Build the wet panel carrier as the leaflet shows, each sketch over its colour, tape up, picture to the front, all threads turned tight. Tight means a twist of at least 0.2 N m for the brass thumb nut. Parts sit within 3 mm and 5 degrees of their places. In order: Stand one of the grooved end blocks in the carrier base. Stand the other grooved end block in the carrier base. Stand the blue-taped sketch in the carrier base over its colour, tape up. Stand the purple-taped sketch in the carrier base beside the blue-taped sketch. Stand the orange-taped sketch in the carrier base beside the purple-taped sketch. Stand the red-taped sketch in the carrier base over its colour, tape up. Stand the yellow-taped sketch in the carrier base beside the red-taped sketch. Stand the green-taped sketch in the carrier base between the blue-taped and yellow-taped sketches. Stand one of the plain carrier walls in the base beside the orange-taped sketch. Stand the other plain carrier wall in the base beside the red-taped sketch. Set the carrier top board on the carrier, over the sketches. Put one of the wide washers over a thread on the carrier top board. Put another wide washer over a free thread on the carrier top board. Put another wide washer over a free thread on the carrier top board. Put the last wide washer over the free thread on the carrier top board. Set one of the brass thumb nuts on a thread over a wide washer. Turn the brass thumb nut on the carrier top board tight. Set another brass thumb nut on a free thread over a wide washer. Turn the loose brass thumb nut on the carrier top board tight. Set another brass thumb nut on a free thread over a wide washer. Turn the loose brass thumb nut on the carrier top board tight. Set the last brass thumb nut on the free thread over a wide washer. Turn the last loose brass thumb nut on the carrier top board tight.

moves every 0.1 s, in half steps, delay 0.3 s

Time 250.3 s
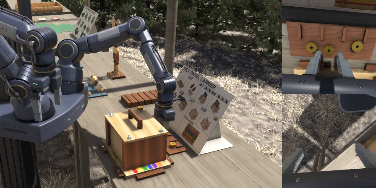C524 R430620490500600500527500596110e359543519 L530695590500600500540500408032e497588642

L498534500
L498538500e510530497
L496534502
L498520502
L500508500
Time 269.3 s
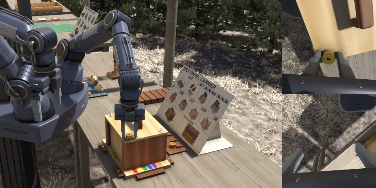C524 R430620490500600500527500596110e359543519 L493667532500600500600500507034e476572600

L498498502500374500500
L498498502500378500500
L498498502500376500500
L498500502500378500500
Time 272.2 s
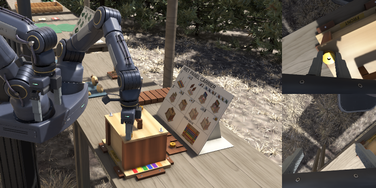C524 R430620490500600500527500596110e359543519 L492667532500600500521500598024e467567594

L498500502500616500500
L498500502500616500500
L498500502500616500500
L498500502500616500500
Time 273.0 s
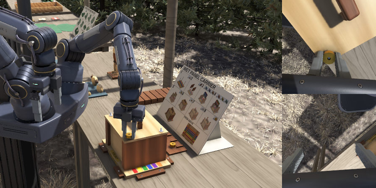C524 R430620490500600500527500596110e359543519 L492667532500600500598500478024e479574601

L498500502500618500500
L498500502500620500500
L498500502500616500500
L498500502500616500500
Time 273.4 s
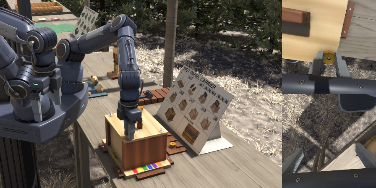C524 R430620490500600500527500596110e359543519 L492667532500600500538500407024e483578604

L498500502500608500500
L498500502500572500500
L498500502500530500500e506512504
hold
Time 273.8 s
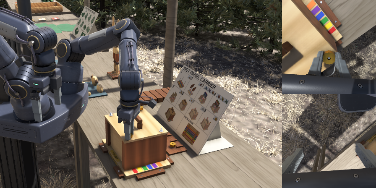C524 R430620490500600500527500596110e359543519 L492667532500600500457500410024e486583606

hold
L498500502500490500510
L498500502500474500500
L498500502500436500500
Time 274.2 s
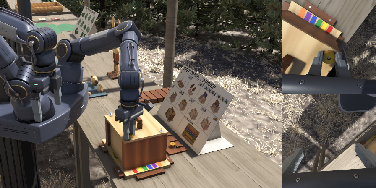C524 R430620490500600500527500596110e359543519 L492667532500600500438500422024e488585607

L498500502500400500500
L498500502500382500500
L500498502500376500500e485480491
L500498504500376500500
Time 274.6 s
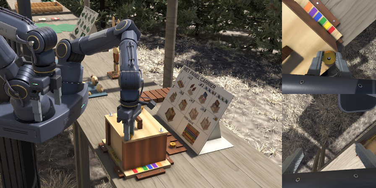C524 R430620490500600500527500596110e359543519 L492667532500600500465500406033e487584606

L500498504500374500500
L498498502500376500500
L498498502500376500500
L498498502500378500500e479482487
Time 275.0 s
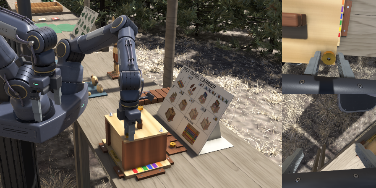C524 R430620490500600500527500596110e359542519 L493667532500600500540500409034e484579604

L498496502500376500500
L498498502500378500500
L498498502500378500500
L498498504500378500500
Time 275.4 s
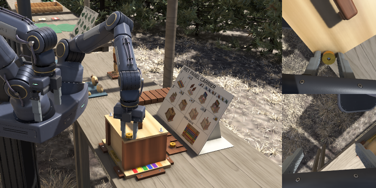C524 R430620490500600500527500596110e359543519 L492667532500600500599500485034e479575601

L500498502500376500500e477488484
L500498502500376500500
L498500502500378500500
L498498502500374500500
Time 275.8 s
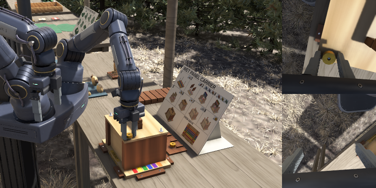C524 R430620490500600500527500596110e359543519 L492667532500600500574500568034e473570598

L498498502500376500500
L498498502500378500500
L498498502500376500500
L498498502500378500500
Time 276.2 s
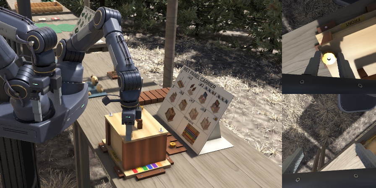C524 R430620490500600500527500596110e359543519 L492667532500600500505500600034e467568594

L498498502500378500500
L498498504500376500500e471498480
L500498504500386498466
L500500504500416498500
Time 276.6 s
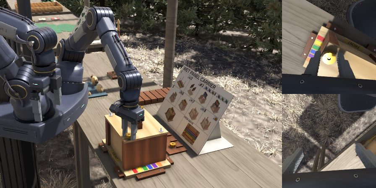C524 R430620490500600500527500596110e359543519 L492667532499600500419499558034e460566590

L498498502500454500500
L498498502500482500500
L498498502500494500500
hold
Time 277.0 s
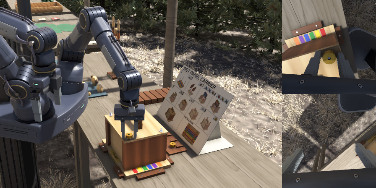C524 R430620490500600500527500596110e359543519 L493667532500600500400500493034e454566586

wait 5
L498500504
hold
hold
L498500504500548500500
L498500504500594500500
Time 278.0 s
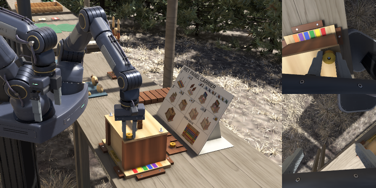C524 R430620490500600500527500596110e359543519 L492667532500600500401500488025e454566585

L498500504500614500500
L498500504500618500500
L498500504500620500500e540506523
L498500504500620500500
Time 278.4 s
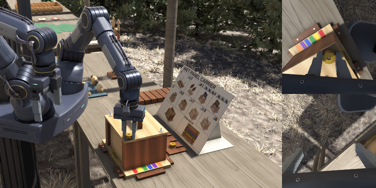C524 R430620490500600500527500596110e359543519 L492667532500600500404500529025e456566587

L498500504500620502500
L498500504500618502500
L498500504500618500500
L498500504500616500500
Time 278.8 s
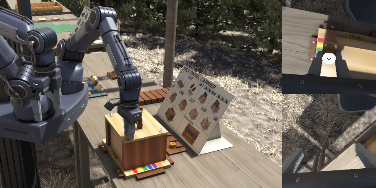C524 R430620490500600500527500596110e359542519 L493667532500600500459500591025e463566592

L498500504500616500500
L498500504500618500500
L498500506500618500500
L498500506502618500500
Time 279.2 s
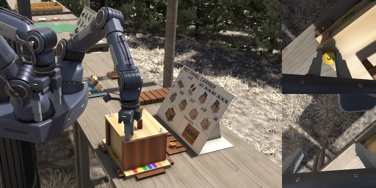C524 R430620490500600500527500596110e359542519 L493667532500600500541500591025e469568595

L498502506502618500500e531524518
L498502506502618500500
L498502506500618500500
L498502506500620500500
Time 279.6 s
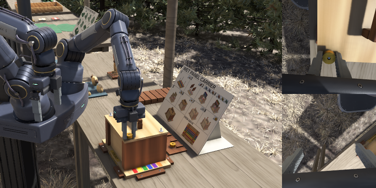C524 R430620490500600500527500596110e359542519 L492667532500600500595500530025e475571599

L498502506500620500500
L500502506502616500500
L500502506502618500500
L500502504500616500500
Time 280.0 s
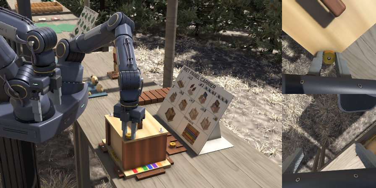C524 R430620490500600500527500596110e359543519 L492667532500600499585500448025e480576602

L500502504500618500500e521528511
L500502504500618500500
L500502504500618500500
L500502504500610500500
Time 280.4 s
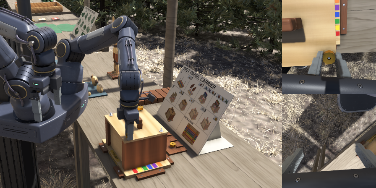C524 R430620490500600500527500596110e359543519 L492667532500600500518500402025e484580605

L500502504500568500500
L500502504500530500500
hold
hold
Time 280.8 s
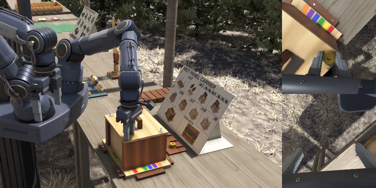C524 R430620490500600500527500596110e359543519 L492667532500600500443500418025e487584606

L498498502500500500500
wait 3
L500500504500488500510
L500500504500472500509
L500502504500436500500
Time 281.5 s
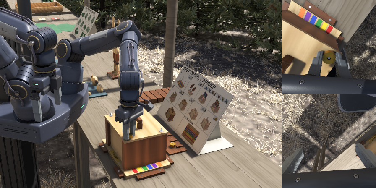C524 R430620490500600500527500596110e359543519 L492667532500600500438500422025e488585606

L500500504500400500500
L498498502500382498500
L498496502500378498500
L498498502500376500500e483482489
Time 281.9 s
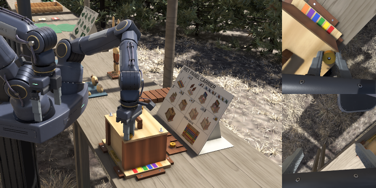C524 R430620490500600500527500596110e359543519 L493667532500600500457500410033e487584606

L498498502500378500500
L498500502500378500500
L498498502500378500500
L498498502500378500500
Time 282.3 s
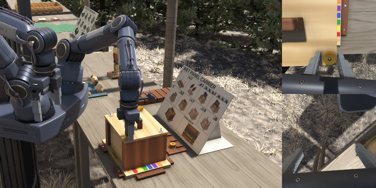C524 R430620490500600500527500596110e359543519 L493667532500600500541500409034e483579604

L500498502500376500500
L500498502500376500500e481486487
L498498502500378500500
L498498502500374500500
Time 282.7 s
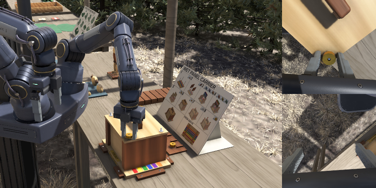C524 R430620490500600500527500596110e359543519 L492667532500600500596500474034e478574601

L498498502500376500500
L498498502500376500500
L498498504500376500500
L500498502500380498500
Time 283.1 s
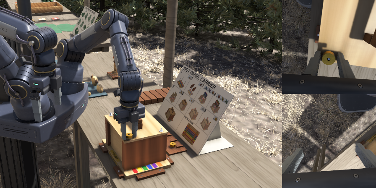C524 R430620490500600500527500596110e359543519 L493667532500600500581500559034e473571598

L498498502500376498500
L498498502500378500500
L498498504500380500500
L500500504500376500500
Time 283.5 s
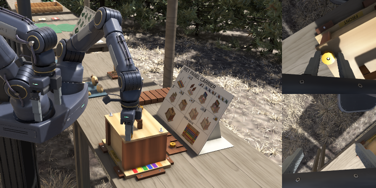C524 R430620490500600500527500596110e359543519 L493667532500600500505500600034e467568594

L498500502500376500500e473498480
L498498502500376500500
L498498502500384498466
L498498502500416498500
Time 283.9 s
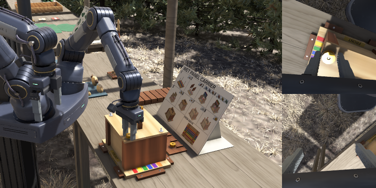C524 R430620490500600500527500596110e359543519 L493667532500600500435500576034e460566589

L498498502500456500500
L500498502500480500500
hold
hold
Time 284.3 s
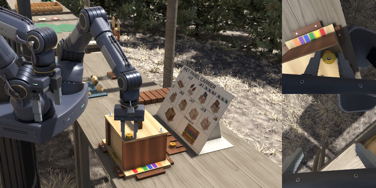C524 R430620490500600500527500596110e360543519 L492667532500600500400500496034e454566585

hold
hold
L500500504500548500500
L500500504500594500500
L498500504498616500500
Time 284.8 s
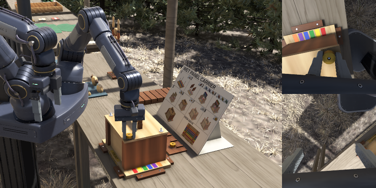C524 R430620490500600500527500596110e360543519 L492667532500600500401500487025e453566585

L498500502498620500500
L498500502500618500500
L498500502500616500500
L498500502500616500500e538510523
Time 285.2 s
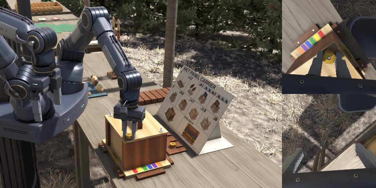C524 R430620490500600500527500596110e360542519 L493667532500600501405500530024e457566587

L496500504500614502500
L496500504500618502500
L496500504500618502500
L496500504500618502500
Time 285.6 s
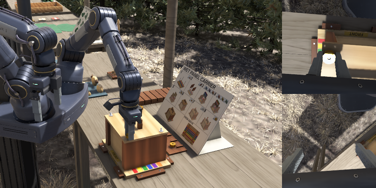C524 R430620490500600500527500596110e359543519 L493667532501600500468500595024e464567592

L496500506500620500500
L496500506500618500500
L496500506502616500500
L498500506502618500500
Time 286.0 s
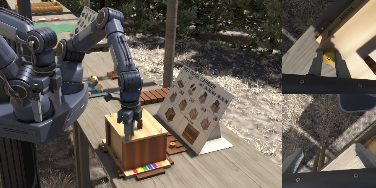C524 R430620490500600500527500596110e359543519 L493667531500600500551500586024e471569596

L498500506502614500500
L498500506502592500500
L498500506502568500500
L500500506502556500500e515514509
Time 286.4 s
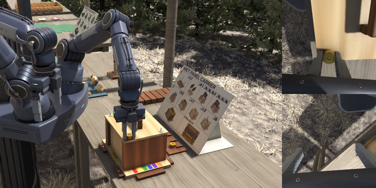C524 R430620490500600500527500596110e359543519 L493667531500600499598500519024e476572600

L500500506502552500500
L500500506502540500500
L498498502500484500500
hold
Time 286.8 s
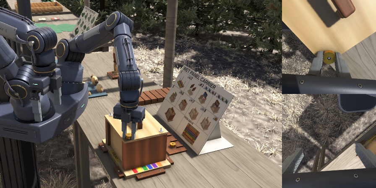C524 R430620490500600500527500596110e359543519 L492667531500600499594500465024e479575602

hold
hold
hold
L498498502500520500500
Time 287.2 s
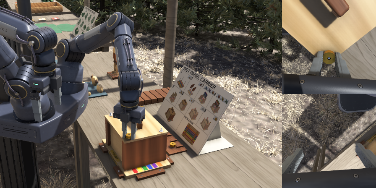C524 R430620490500600500527500596110e359543519 L492667531500600500593500462024e479575602

L498498502500540500500
L498498502500536500500
hold
hold
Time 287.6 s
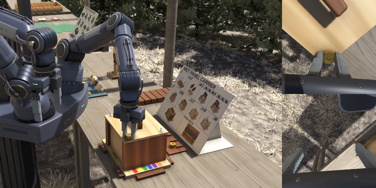C524 R430620490500600500527500596110e359543519 L492667531500600500589500455024e480575602

L500498502498504500511
hold
hold
hold
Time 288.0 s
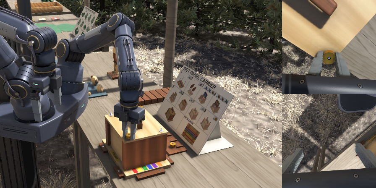C524 R430620490500600500527500596110e359543519 L492667531500600500584500446024e480576602

hold
hold
hold
hold
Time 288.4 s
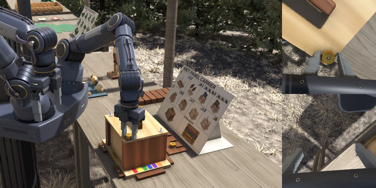C524 R430620490500600500527500596110e359543519 L492667531500600499584500445035e481576602

L498484502
L498466504
L501440508500502500500
L505424520500504500500
L521422545500508500500
L535442574500512500500
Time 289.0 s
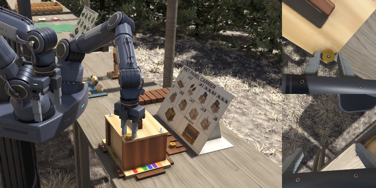C524 R430620490500600500527500596110e359543519 L493664531500600499583499445035e480575603

L545472597500518500500
L550500609500522500500
L554518614502522500500e522496591
L554522614502522500500
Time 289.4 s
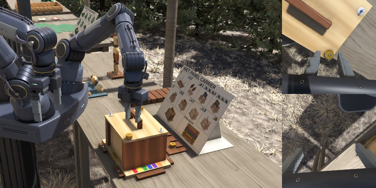C524 R430620490500600500527500596110e359543519 L496651537500600499581500441035e480567613

L554522612500522500500
L554522614500520500500
L554528614500520500500
L552536611502520500500
